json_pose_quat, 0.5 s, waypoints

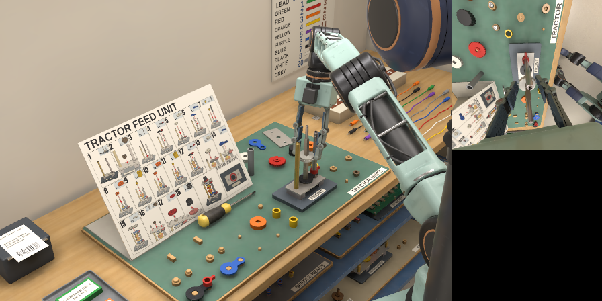R 650 -55 947, -17 21 -96, -78 -63 0, 46. Base. Camera -520 593 1748, 81 -29 -52, -36 -93 -4
{"arm": {"position": [0.650, -0.055, 0.947], "rotation": [0.061, -0.893, 0.428, 0.122], "gripper": 0.046}, "base": [0.000, 0.000, 0.000]}

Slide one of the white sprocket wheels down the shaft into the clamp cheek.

{"arm": {"position": [0.650, -0.055, 0.885], "gripper": 0.037}}
